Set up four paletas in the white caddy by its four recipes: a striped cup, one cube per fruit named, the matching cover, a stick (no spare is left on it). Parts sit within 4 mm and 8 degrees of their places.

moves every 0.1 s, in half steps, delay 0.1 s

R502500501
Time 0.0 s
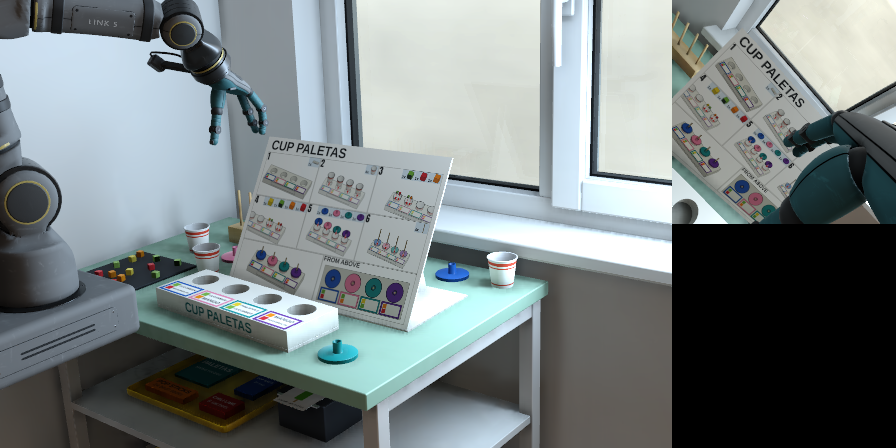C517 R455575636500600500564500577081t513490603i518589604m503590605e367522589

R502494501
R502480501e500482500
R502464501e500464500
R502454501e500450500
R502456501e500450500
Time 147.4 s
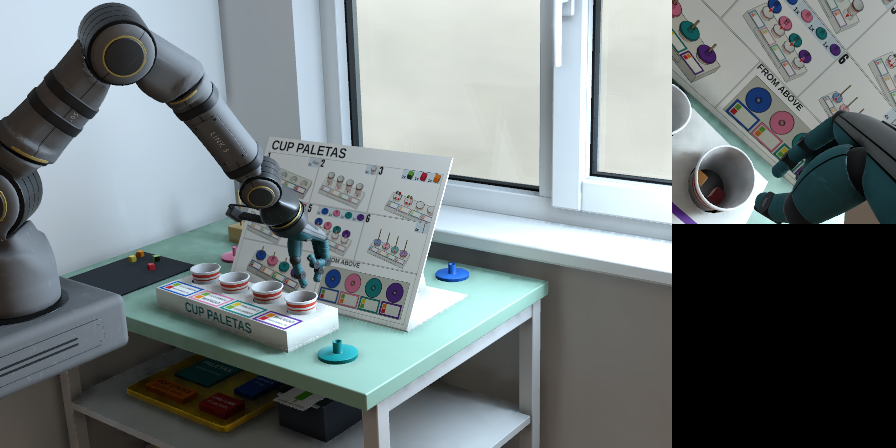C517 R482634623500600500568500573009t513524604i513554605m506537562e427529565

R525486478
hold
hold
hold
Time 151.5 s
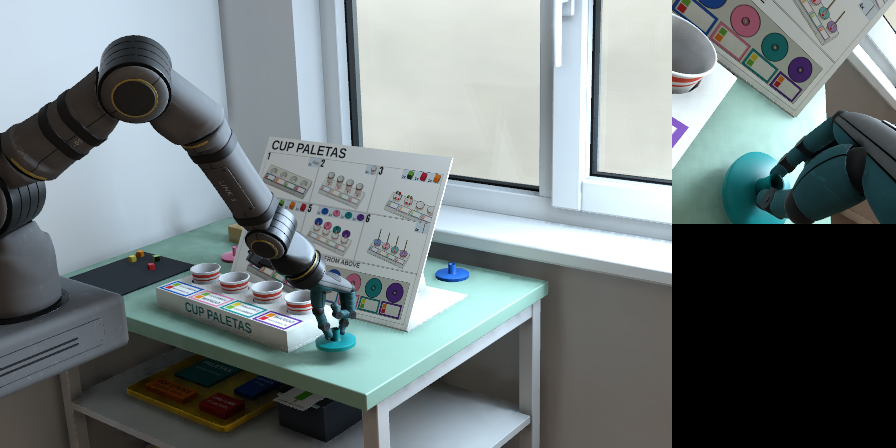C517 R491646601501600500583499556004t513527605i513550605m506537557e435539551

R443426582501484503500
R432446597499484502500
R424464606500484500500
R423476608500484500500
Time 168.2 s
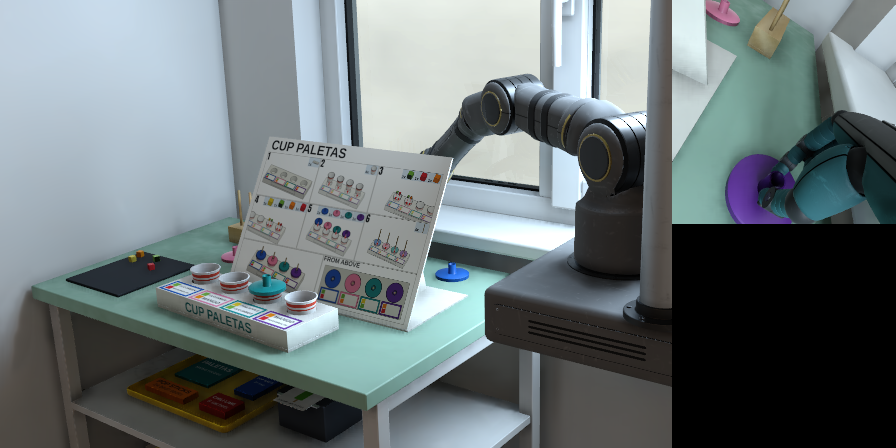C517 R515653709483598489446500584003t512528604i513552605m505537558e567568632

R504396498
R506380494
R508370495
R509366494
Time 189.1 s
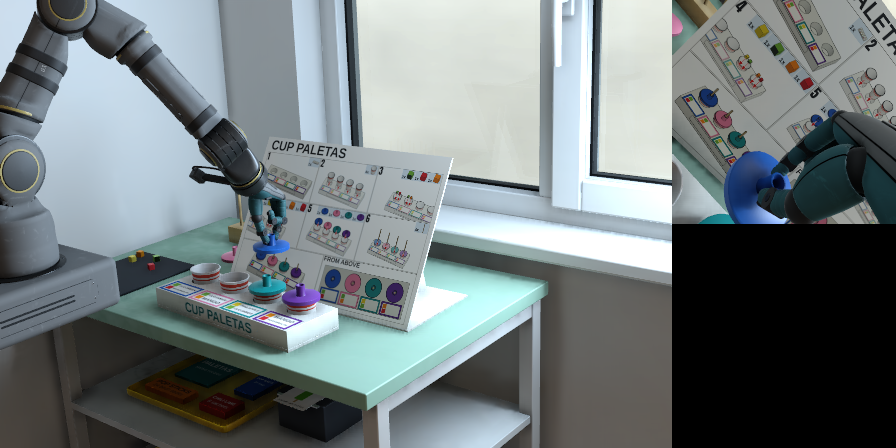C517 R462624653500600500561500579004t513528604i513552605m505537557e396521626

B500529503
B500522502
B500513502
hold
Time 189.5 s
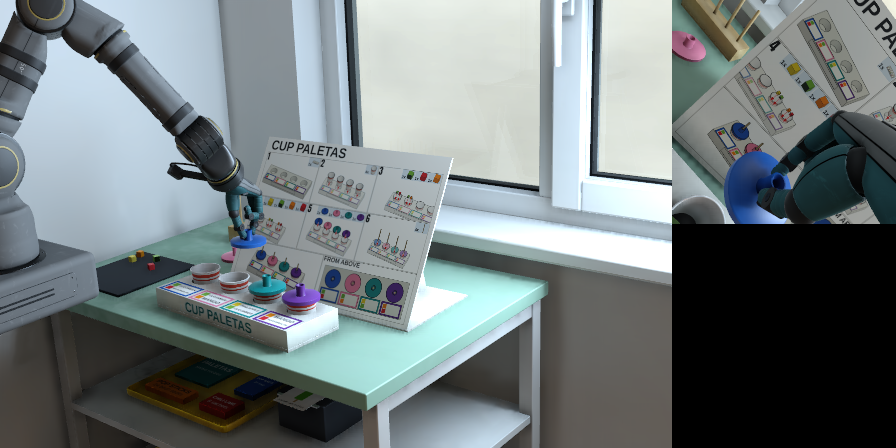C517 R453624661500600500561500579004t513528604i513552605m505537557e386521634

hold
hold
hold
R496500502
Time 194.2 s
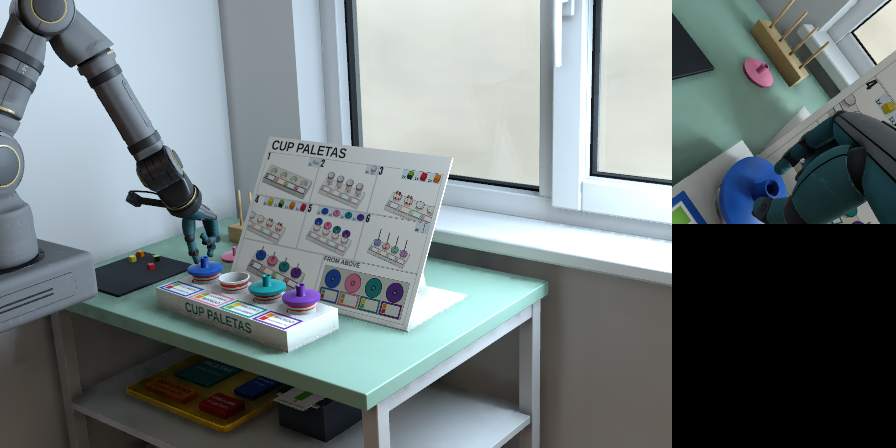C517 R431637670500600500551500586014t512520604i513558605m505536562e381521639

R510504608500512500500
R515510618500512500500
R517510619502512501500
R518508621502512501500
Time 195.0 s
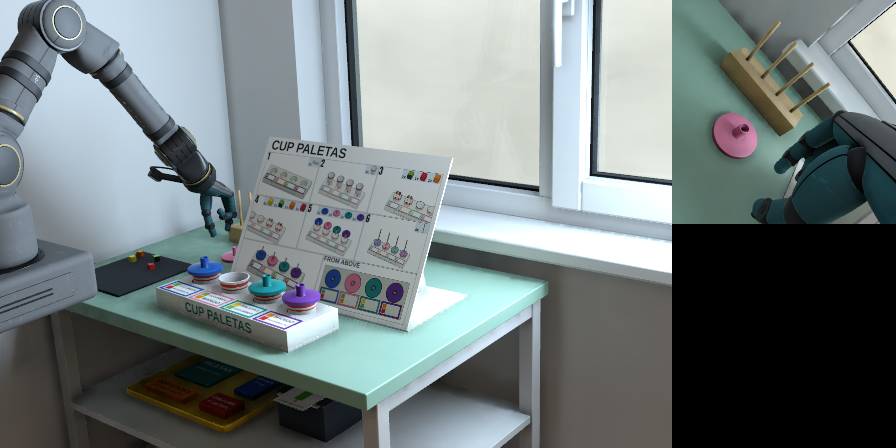C517 R435636708500600500563500578016t512519604i513559605m505536562e383530651

R520516588503510499500e555558514
R515522566502508501500e529552525
R509518539e510534521
Re502516511
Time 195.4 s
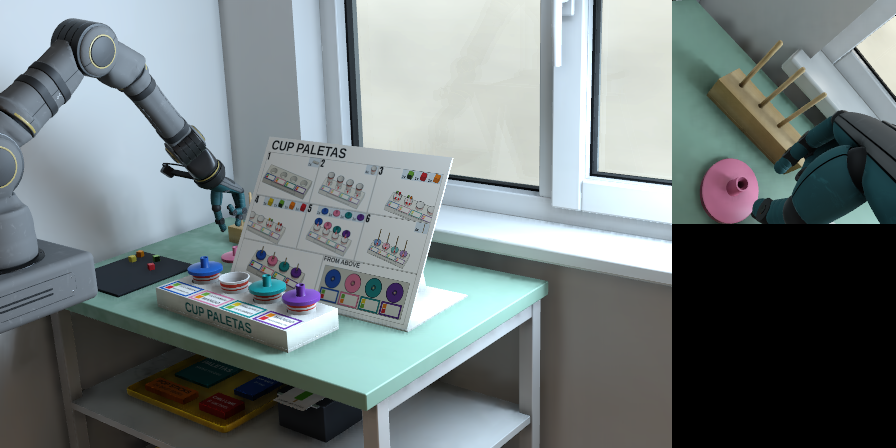C517 R438639724500600500567500574016t512519604i513559605m505536562e394540653

R502502504
hold
hold
R503526499
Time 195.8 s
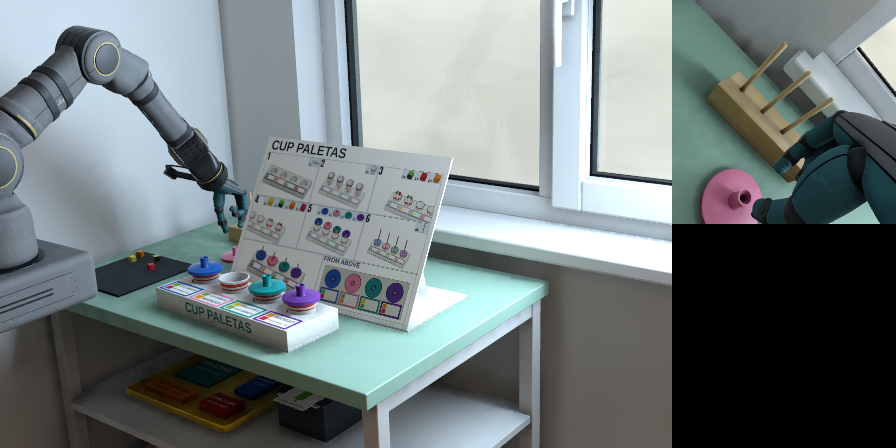C517 R439641727500600500568500574016t512519604i513559605m505536562e395542654

R504554500
R504568500
R503562499501502498500
R501538498
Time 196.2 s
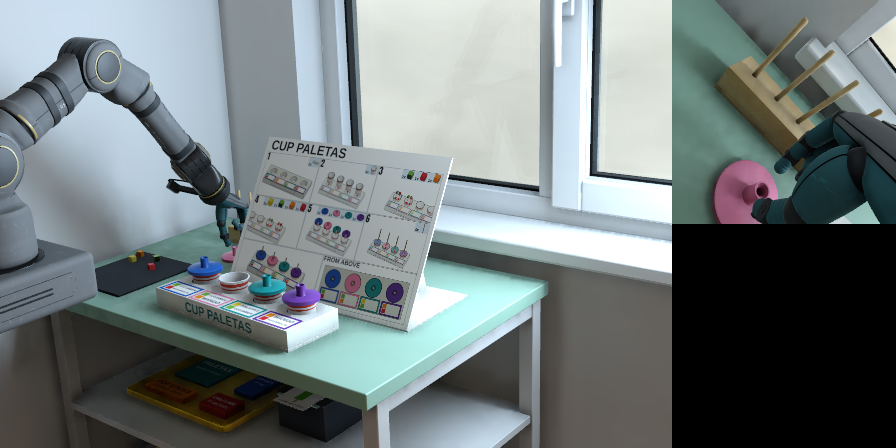C517 R439649727500600500568500574016t512519604i513559605m505536562e394547658

hold
hold
hold
hold
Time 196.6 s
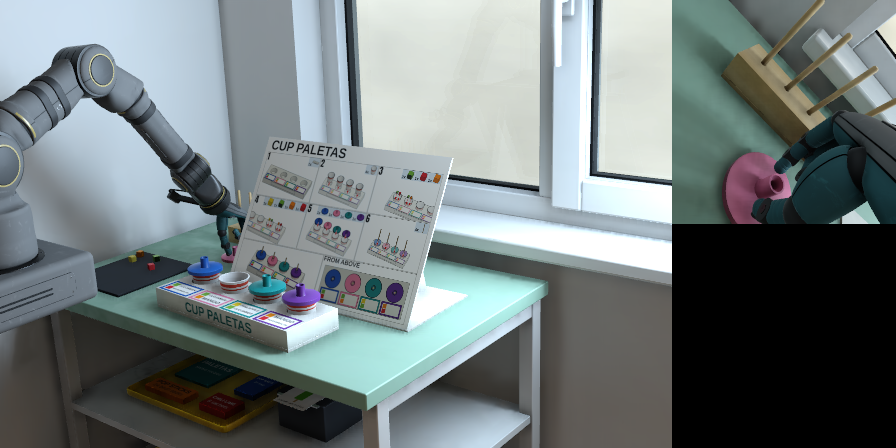C517 R439653727500600501568499573016t512519604i513559605m505536562e389550663

Rt501503500i500498500
Rt501505500i500495500
Rt500505500
Rt500504500i500495500
Rt500504500i500495500
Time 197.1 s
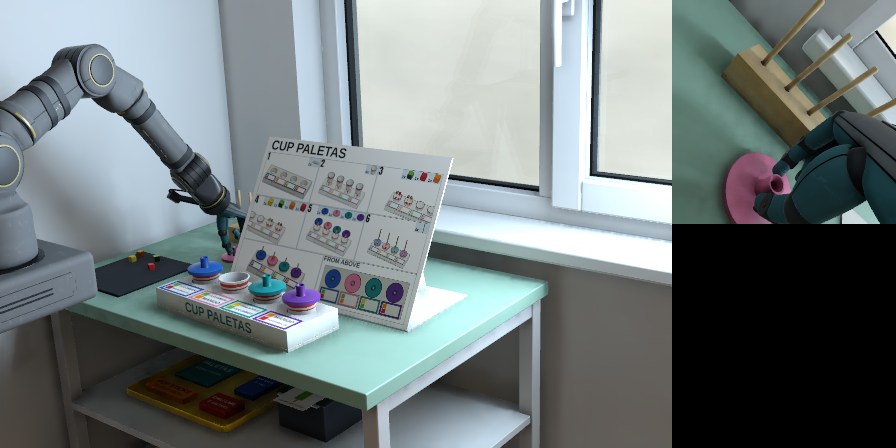C517 R439653727500600501568499573009t513524604i513555605m505536562e389550663

Rt500504500
Rt500501500i500499500
Rt500504499i501495499m500500499
Rm500500497
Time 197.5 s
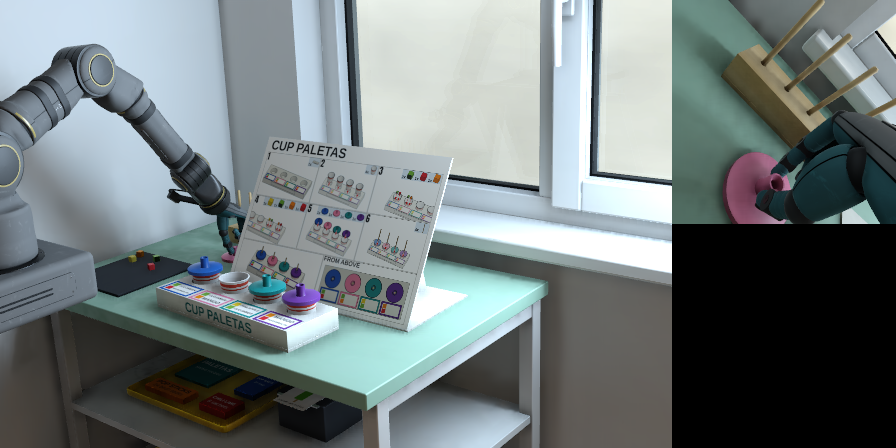C517 R439653727500600501568499573006t513526605i513552606m505536562e389550663

Rt500505499i501494499
Rm500500497
Rm500500497
Ri500495498
hold
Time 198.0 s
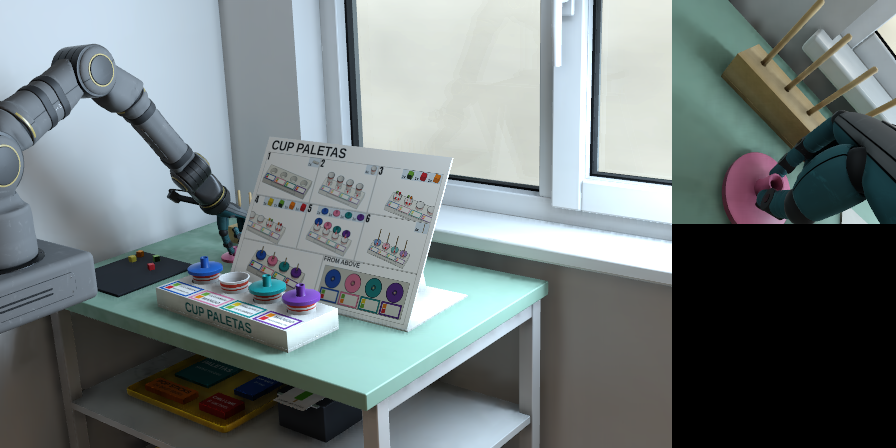C517 R439653727500600501568499573004t513527605i514550606m505537559e389550663

R501496498
R497472486
R493444470
R486424439
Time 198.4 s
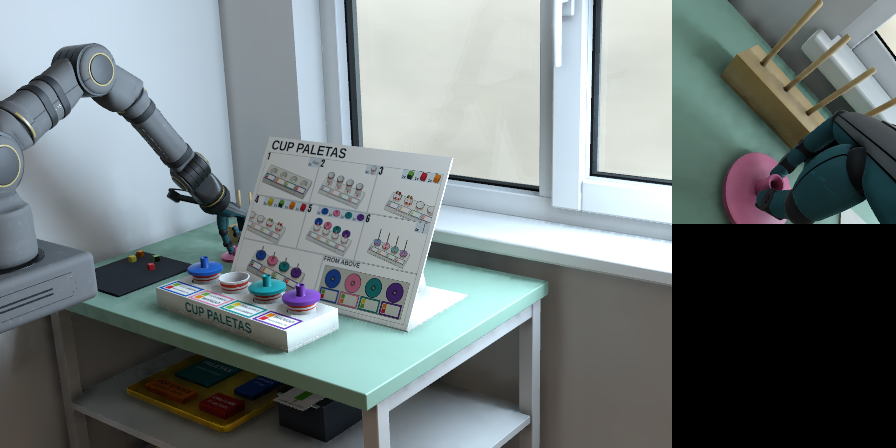C517 R439652727500600501568499573004t513526605i513550605m505537557e389549662

R479420413497498501500
R475424394
R476432385
R480442378
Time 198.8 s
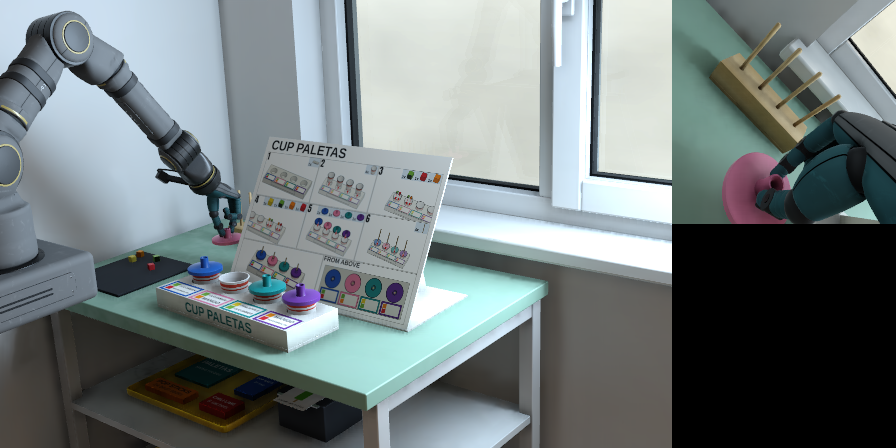C517 R436638714501600500568499574004t513526605i513550605m505537557e381534656

R489450375
R501460371
R516468370
R530480370
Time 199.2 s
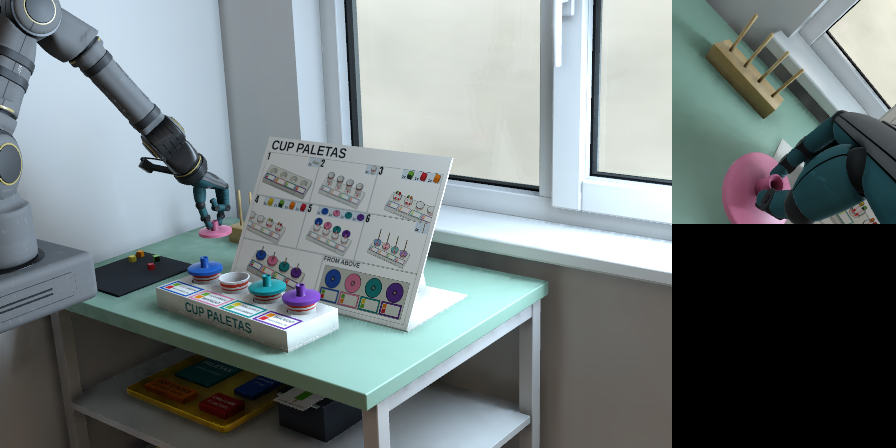C517 R434629696501600500568499574004t513526605i513550605m505537557e373522646

R539490371e523480448
R546500375
R548506383
R542516404
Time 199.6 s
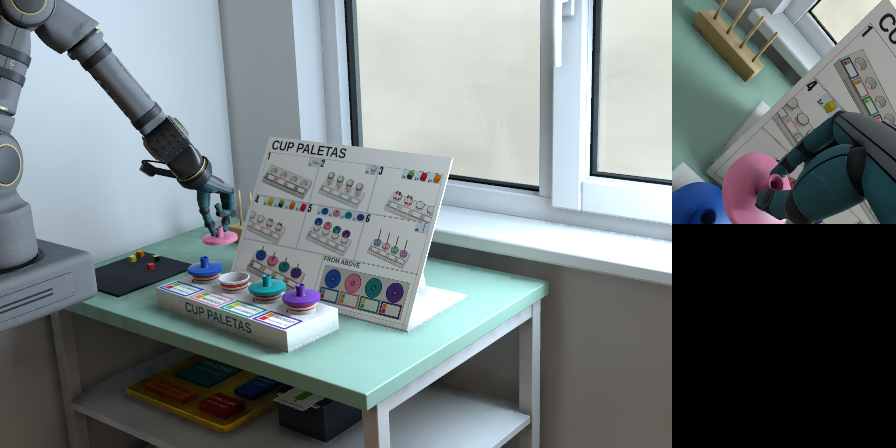C517 R440625670500600500568500574004t513526605i513550605m505537557e376518636

R532522428
R518518460
R509510482
hold
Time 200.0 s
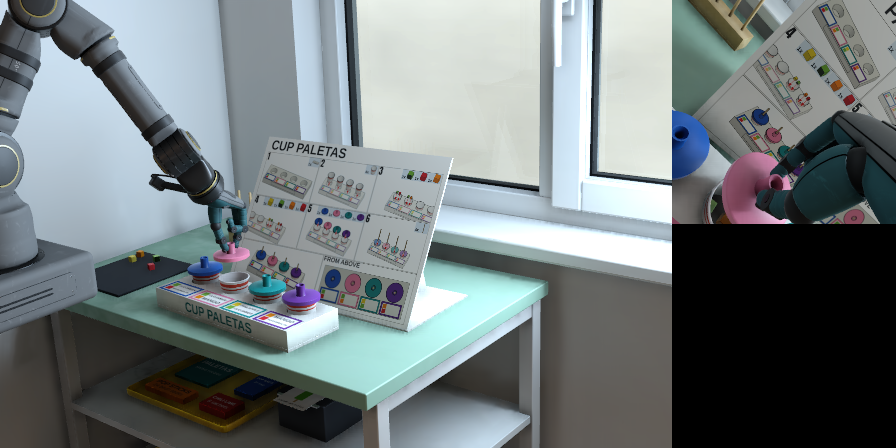C517 R446628656500600500568500574004t513526605i513550605m505537557e382520636

hold
hold
R500516500
R500532500
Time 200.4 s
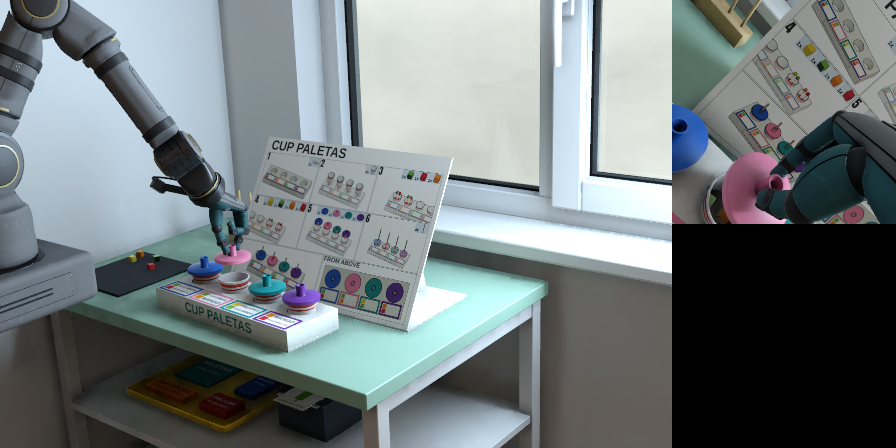C517 R447629655500600500568500574004t513526605i513550605m505537557e383521636

R500542500
R502542501
R500538500
R500530500
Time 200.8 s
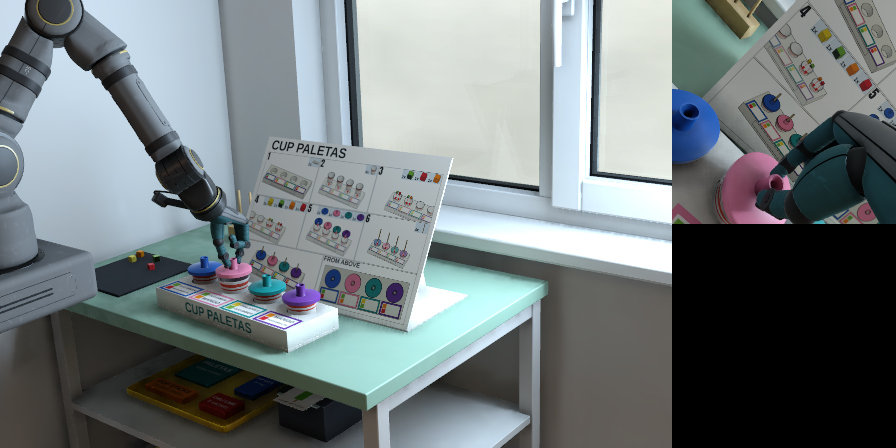C517 R447636655500600500568500574004t513526605i513550605m505537557e386524641

R500518500
hold
hold
hold
Rt500503499i500498499
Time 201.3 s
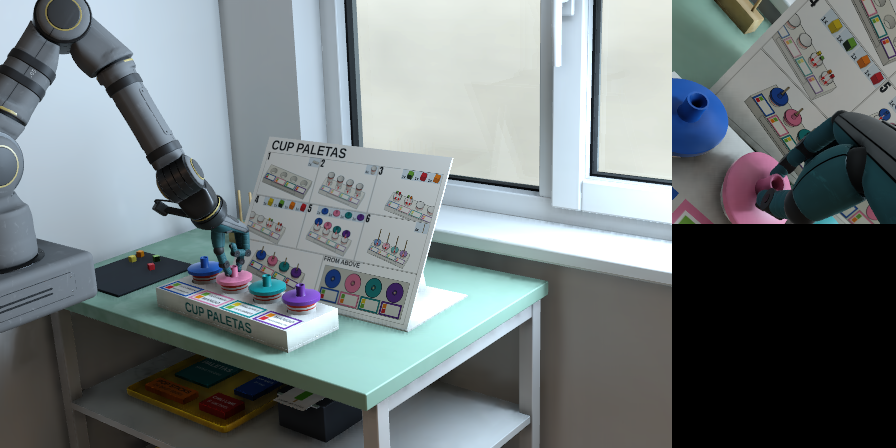C517 R446639655500600500568500574005t513526605i513551605m505537557e388527643

Rt501500500i500499500
Rt500499500i500501500
Rt500498500i500502500
Rt500498500i500502500
Rt500497500i500503500
Rt500496500i500505500m500500502
Rt500497500
Rm500501503
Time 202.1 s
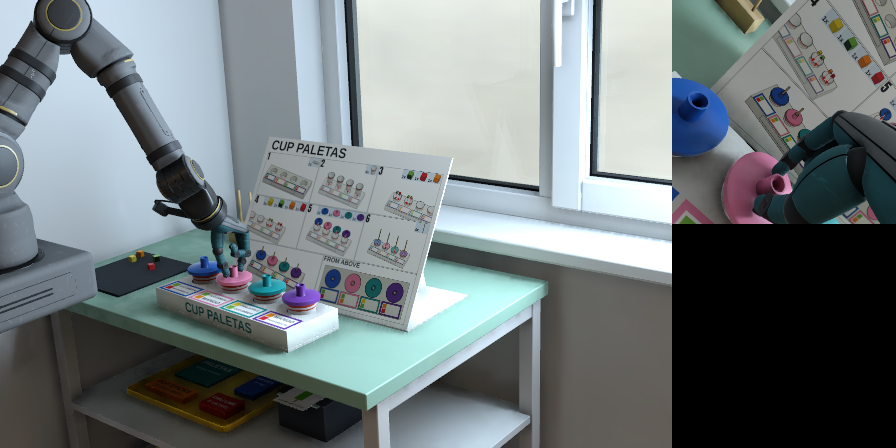C517 R446639655500600500568500574010t513522605i513554605m505536558e388527643

Rm500500502
Rm500500502
hold
Rm500500502
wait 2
R500468504t500503500i500499500
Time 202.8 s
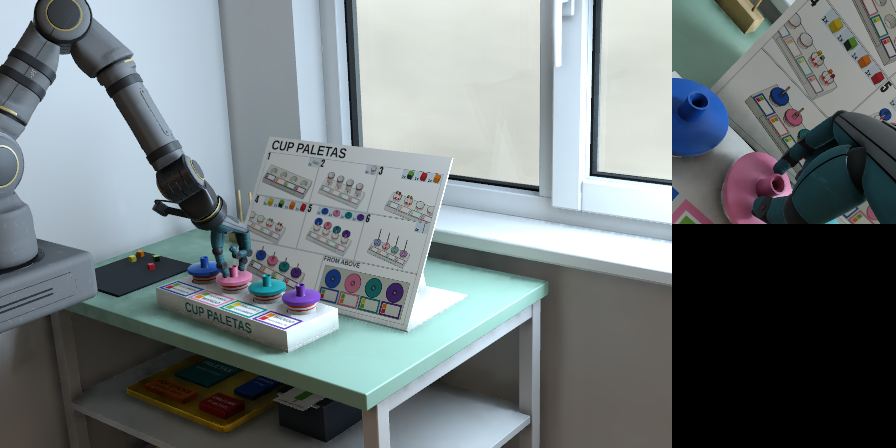C517 R446639655500600500568500574014t513521605i513557605m505536562e388527643

R498436515t500506499i500496499m500500498
R489420547t500502500i500499500m499500500
R480428580t500504499i500496499m500500499
R474446609t500499500i499500500m500500501
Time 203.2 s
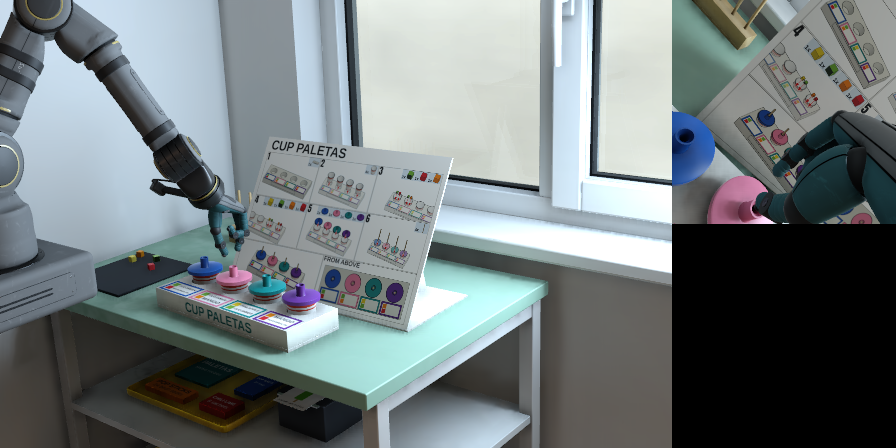C517 R445629660500600500568500574009t513524604i513555605m505536562e383521638

R471464624t500502500i500498500
R473478629t500498501i500501501
R478486633t500499500
R488488635
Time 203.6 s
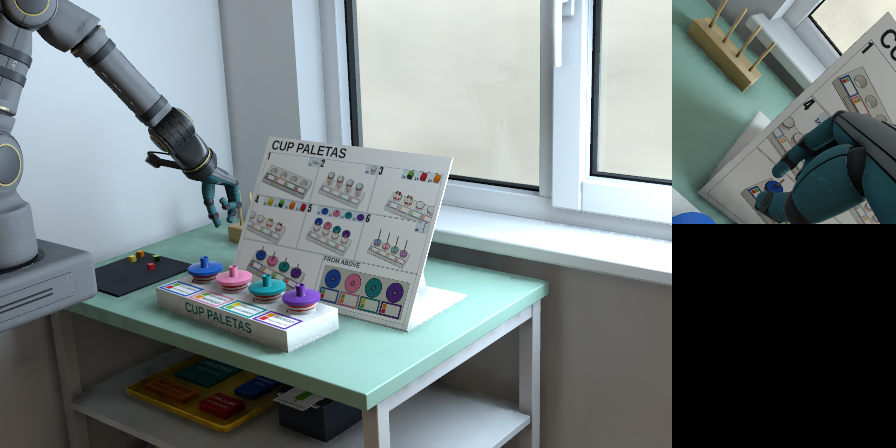C517 R441623679500600500568500574008t513525604i513554605m505536562e376519638

R503488634
R520490633
R536492630
R551496625e495588594
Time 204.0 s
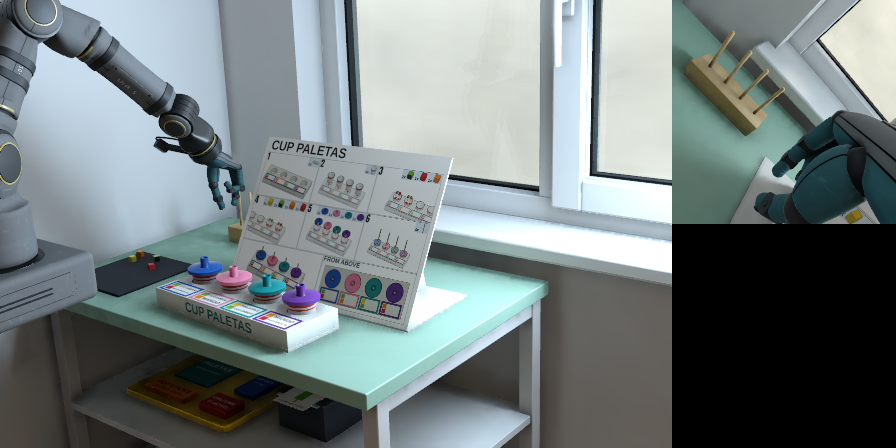C517 R441621705500600499567500574009t513524604i513555606m505536562e374525649

R564498619
R570498613
R571500604
R563500587
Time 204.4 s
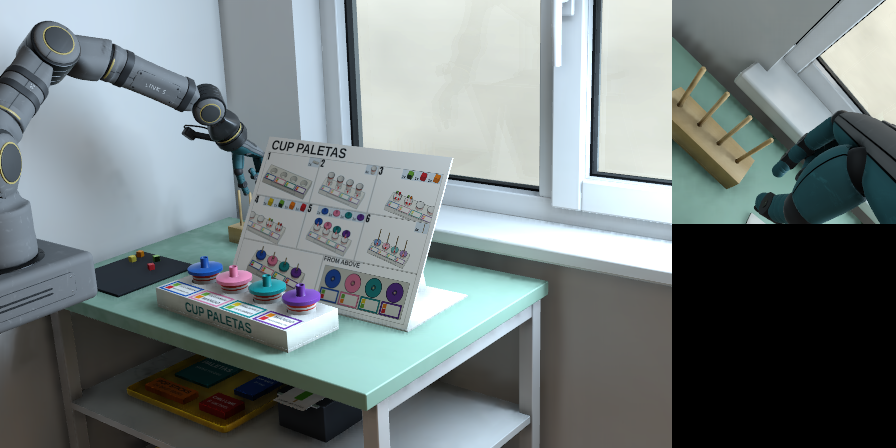C517 R452621727500600499567501574009t513524604i513555606m505536562e375541664

R549502569
R531502541
hold
hold
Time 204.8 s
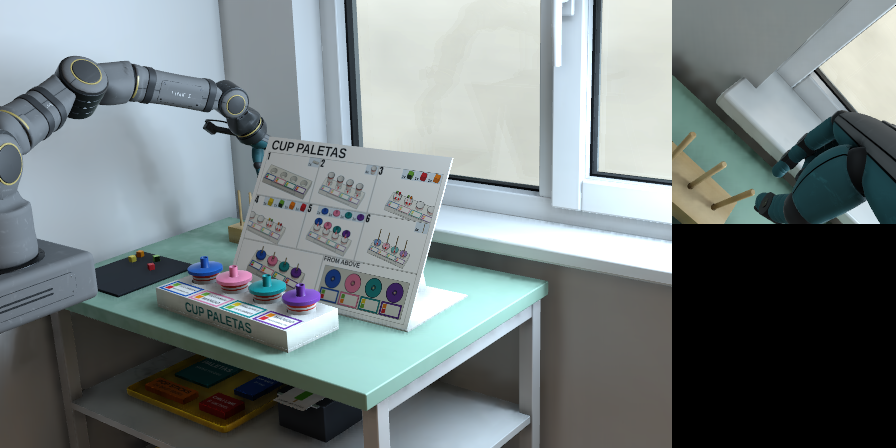C517 R459621738500600499568501574009t513524604i513555606m505536562e384557669

R504498498
hold
R503502499
R502524497502502501500
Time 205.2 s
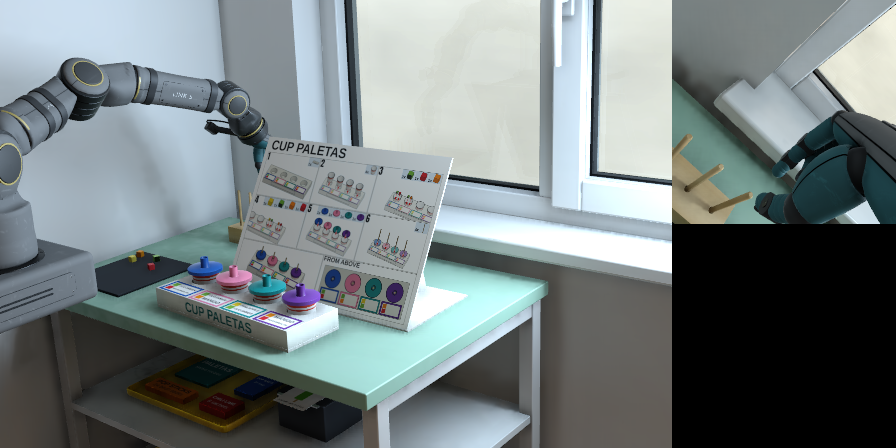C517 R459621739500600500568500574009t513524604i513555606m505536562e384558669

R502546497
R502558497
R501552498
R501534498
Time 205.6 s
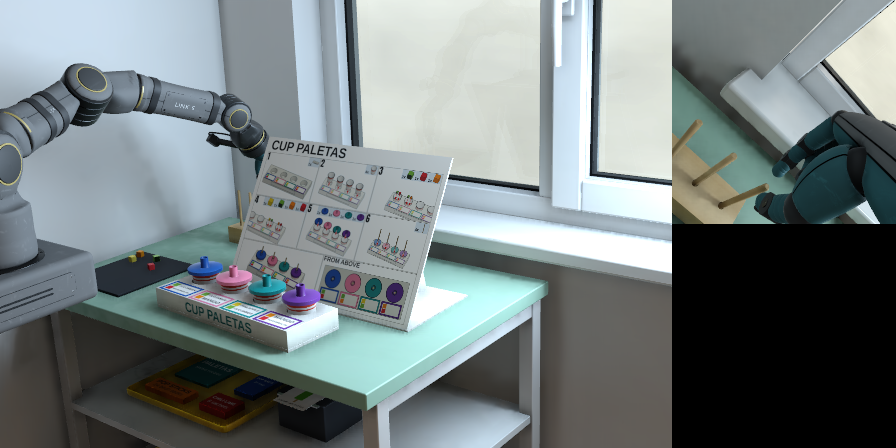C517 R460629738500600500568500573009t513524604i513555606m505536562e385561669

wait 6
R501498498
hold
hold
R499500497
R498500499
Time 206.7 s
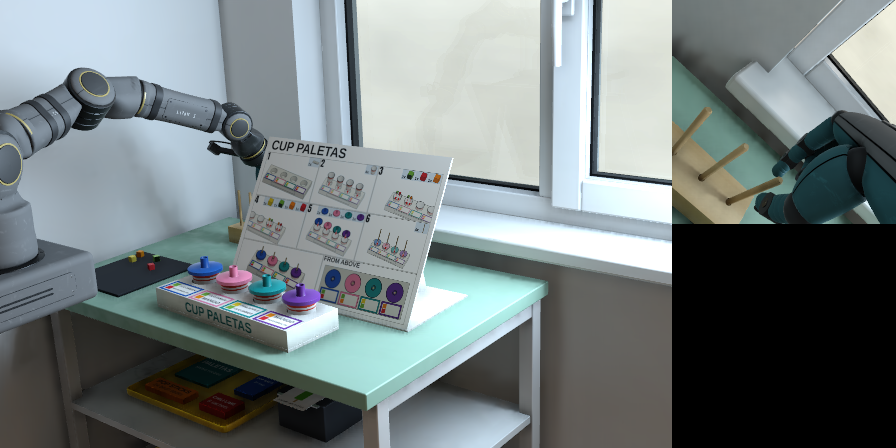C517 R460632738500600500568500573009t513524604i513555606m505536562e386563669

R498500499
hold
hold
Rt500504500i500494500
hold
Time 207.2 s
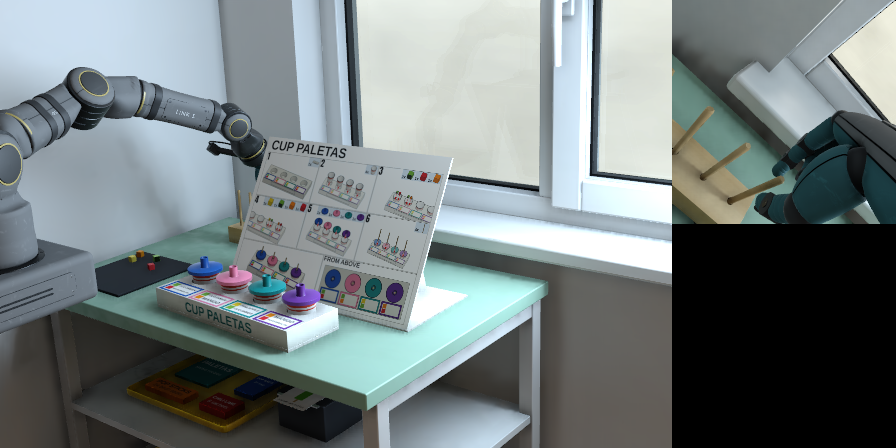C517 R459632738500600500568500573009t513524604i513555606m505536562e386562669

Rt500504500i500493499
Rt500504500
Ri500498500
Rt500504500
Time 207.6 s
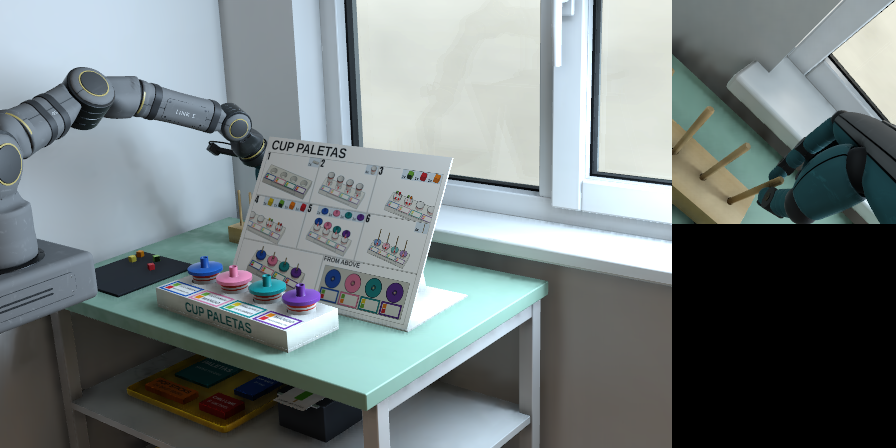C517 R459632738500600500568500573000t513529604i513547605m505536562e386562669

Rt500501500i500498500m500500499
hold
Rt500501499i501497499m500500498
hold
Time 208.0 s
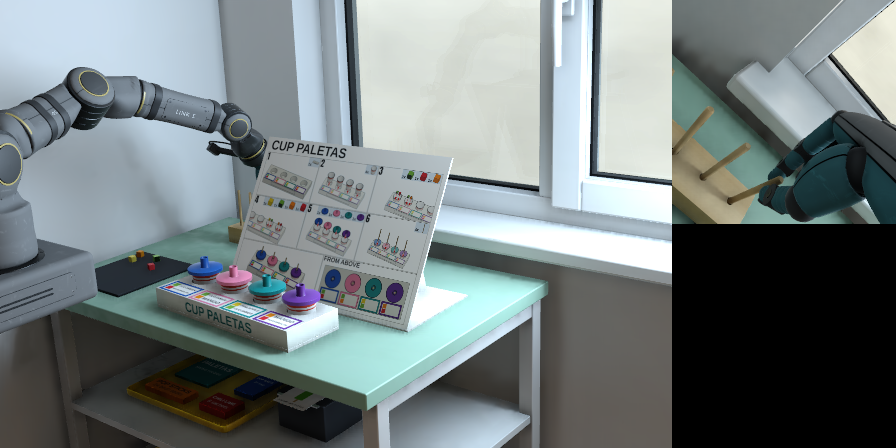C517 R459632738500600500568500573000t513530604i513547606m505536561e386562669

hold
Rt500502500
Ri500499500
hold
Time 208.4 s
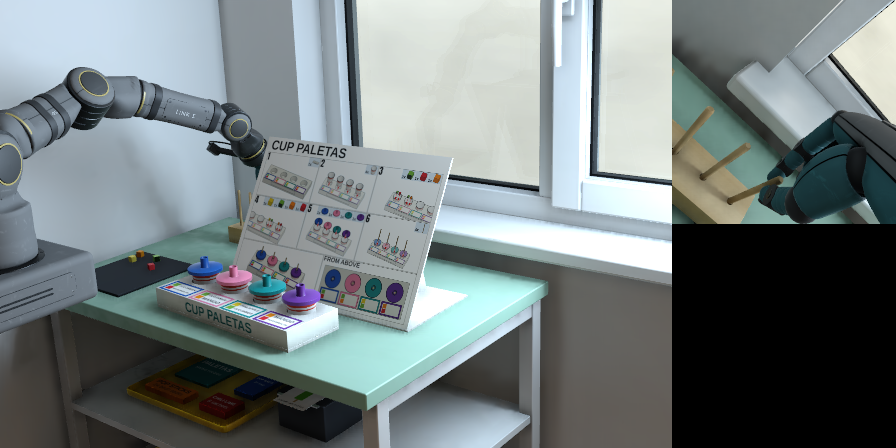C517 R459632738500600500568500573000t513530604i514546605m505536560e386562669

Rt500501500
Rt500499500i500499500
Ri500501500
Rt500498500i500502500
Rt500497500i500503500
Rt500496500i499505500
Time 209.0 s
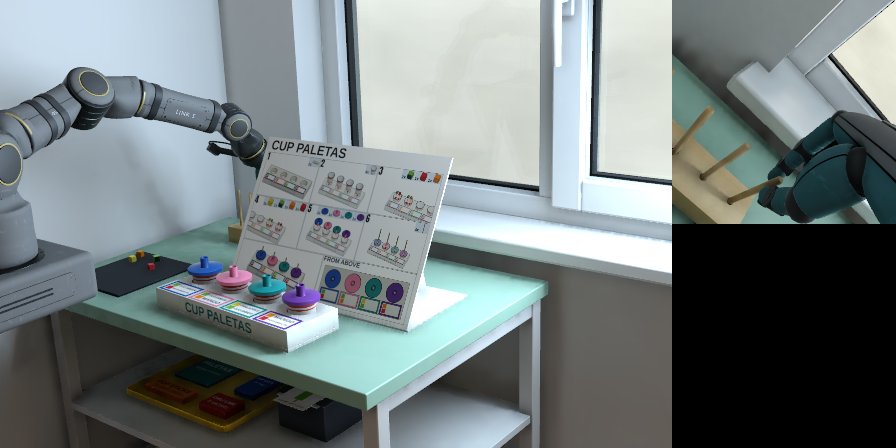C517 R459632738500600500568500573000t513529604i514547606m505536560e386562669

Rt500496500i499506500m500500501
Rt500497500i499505500m500500502
Rt500498500
Ri500502500
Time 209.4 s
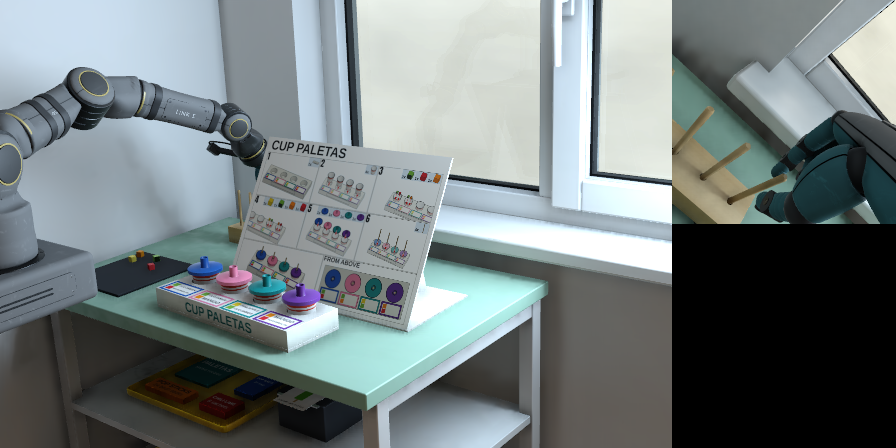C517 R459632738500600500568500573008t513525604i513554606m505536562e386562669

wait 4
R500500500500498500500
hold
hold
R500500500
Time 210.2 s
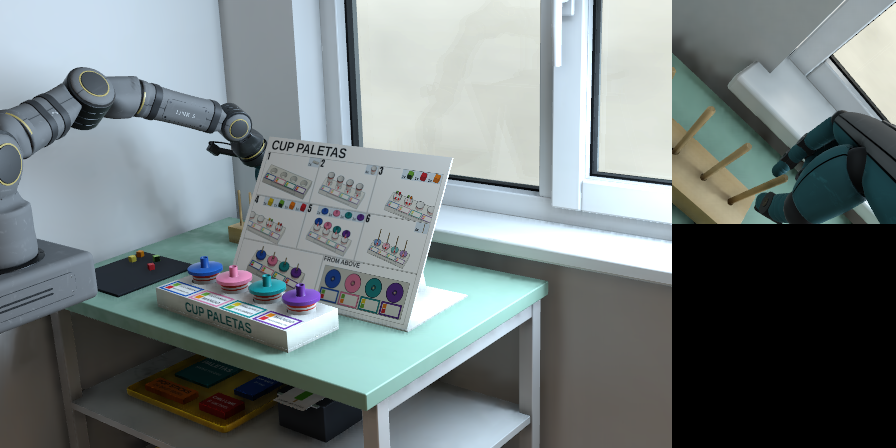C517 R459632738500600500568500574009t513524604i513555605m505537562e386562669

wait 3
Rt500505500i500495500
hold
Rt500505500i500494500
Rt500504500i500495500
Rt500502499i500497499
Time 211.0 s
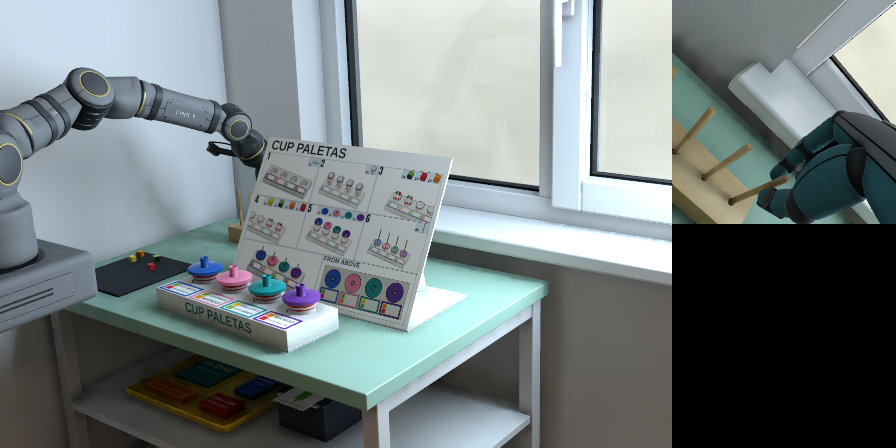C517 R459632738500600500568500574002t513529604i513550606m505536562e386562669

Rt500502499i500497499m500500499
Rt500501500m500500501
Ri500498500m500500499
hold
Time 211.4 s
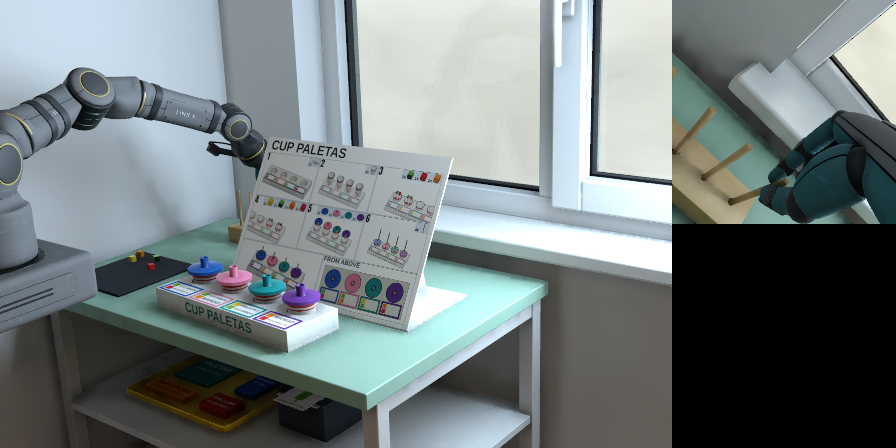C517 R459632738500600500568500574000t513530604i514547605m505537562e386562669

Rm500500498
Rt500502499i500498499
hold
Rt501504499i501496499m500500499
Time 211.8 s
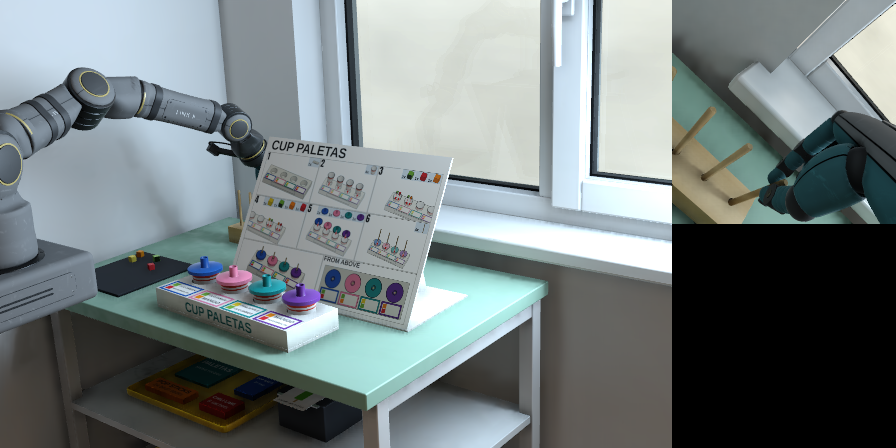C517 R459632738500600500568500574000t513530605i514546605m505537561e386562669

Rm500500498
R501480498
R501448498m500500498
R497414493t500504499e481458497
R487392483500504500500
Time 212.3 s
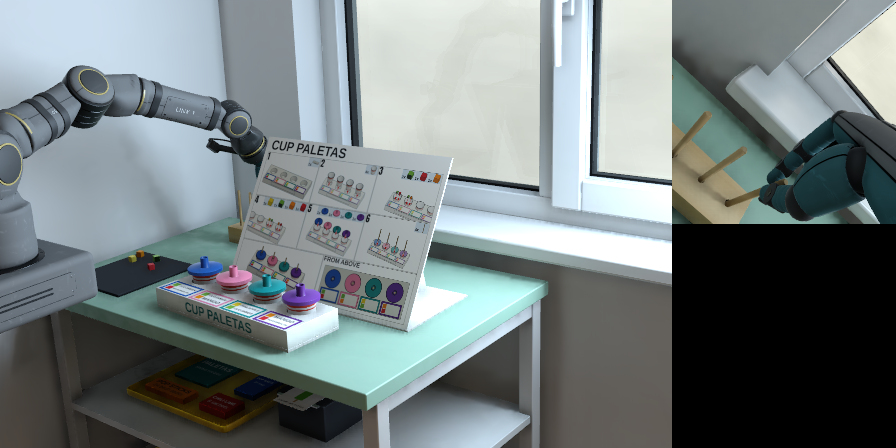C517 R459629738500600500568500574000t513531604i514546605m505537558e386561669

R472392461
R456408434500506500500
R441436410499506502500t500503499i500497499
R431462395499506502500
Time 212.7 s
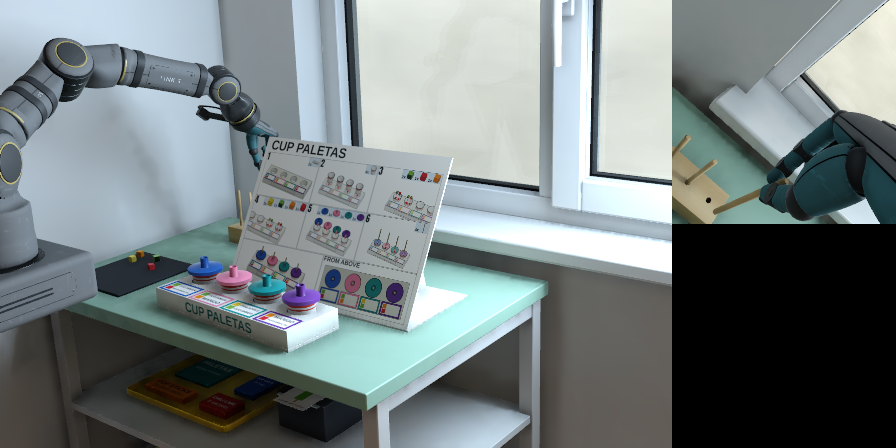C517 R457613734500600501569499572000t513531604i514546605m505537558e377547667

R432482386497506501500t501502499e432404436
R439492379497506501500e446416428
R455498372497506501500t501503499e465426421
R476500369498506503500
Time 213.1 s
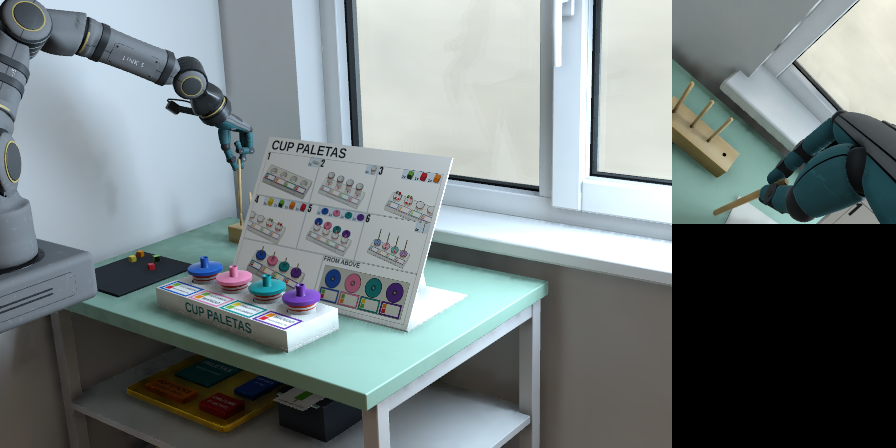C517 R445606716501600501572499570000t513531604i514546605m505537558e365528655

R501502368498506503500t500504499
R524502368497506501500
R542502373497506501500
R556500377497506501500
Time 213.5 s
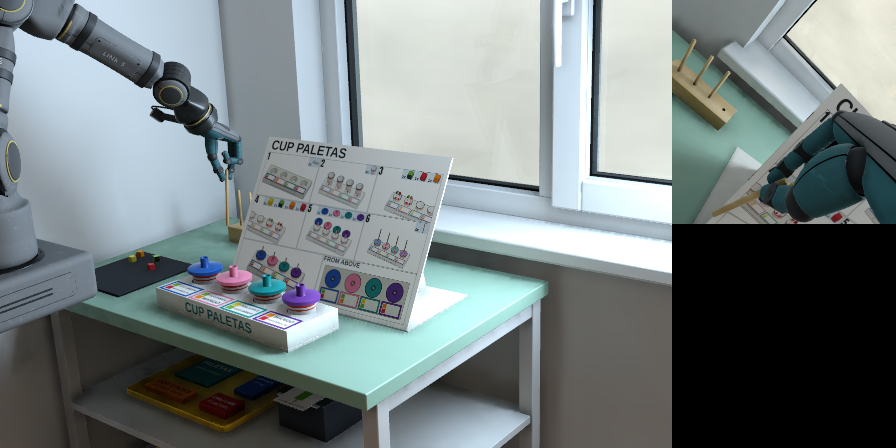C517 R442606693500600501574499567000t513531604i514546605m505537558e366518640

R563500381499506502500
R568502382500506500500e535500482
R567500384500506500500
R568500385498506499500
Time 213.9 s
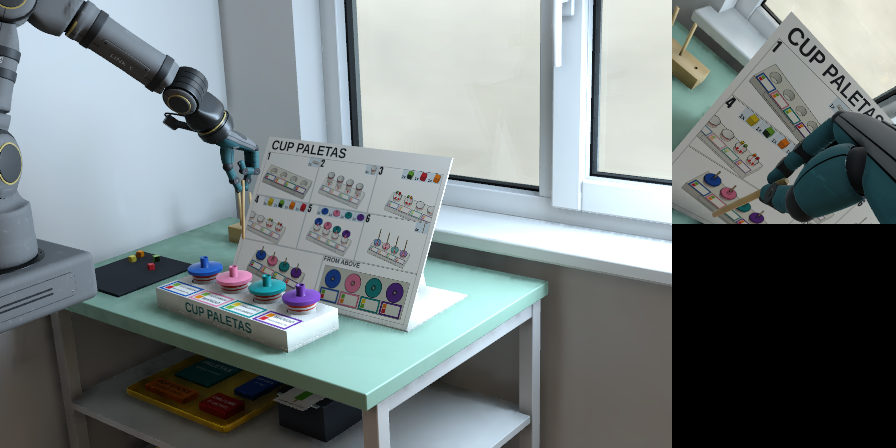C517 R453606669500600501577500564000t513531604i514546605m505537558e372516633

R568500385497506501500
R567502384498506499500
R566502385500506500500
R563506389500506500500
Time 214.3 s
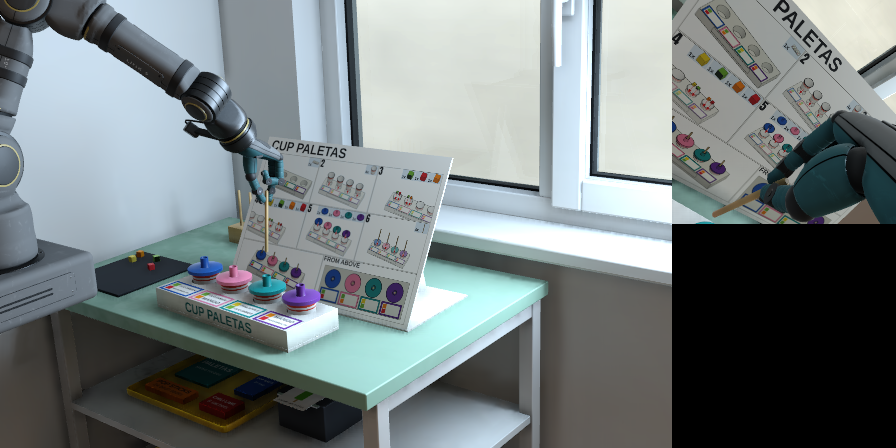C517 R465606648500600500579500561000t513531604i514546605m505537558e380518633

R558512402500506500500
R546520420e557532500
R530522445498504499500
hold
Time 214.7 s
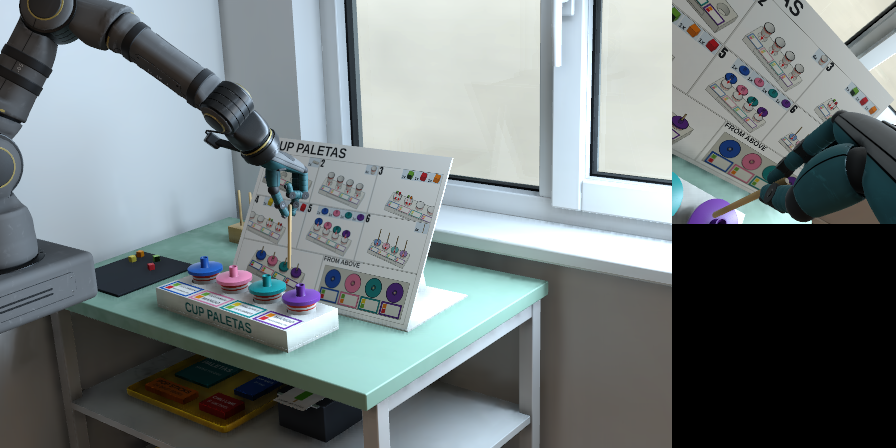C517 R476608630500600500581500558000t513531604i514546605m505537558e391523632

R505506492
hold
hold
hold
hold
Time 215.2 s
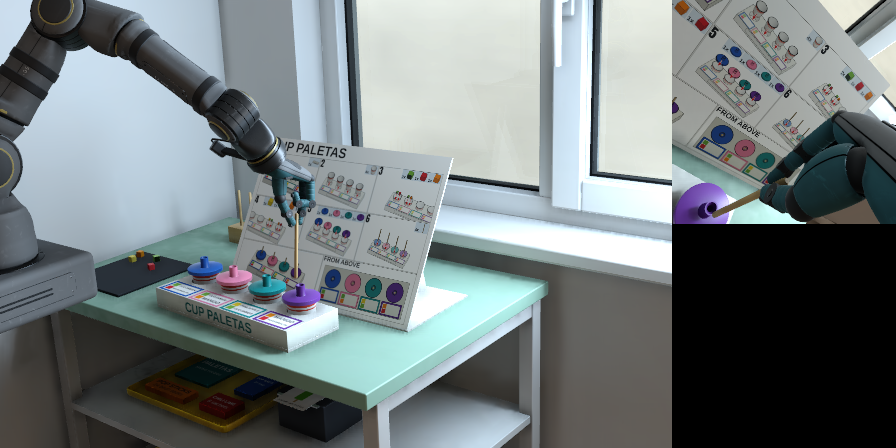C517 R477610627500600499582500558000t513531604i514546605m505537558e393525632

hold
R501500503
hold
R501500503502500501500
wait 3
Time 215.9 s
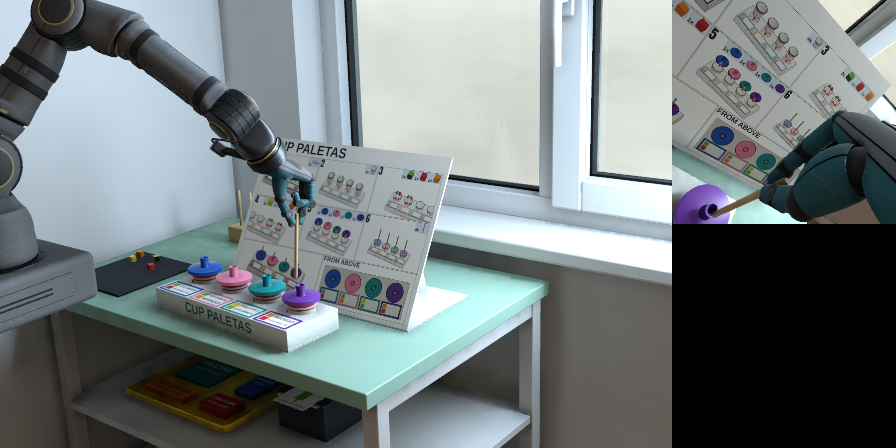C517 R477610627500600500582500558000t513531604i514546605m505537558e393525632

R501502503503500495500
R500506504506500490500
R501510503506500490500
R500512500
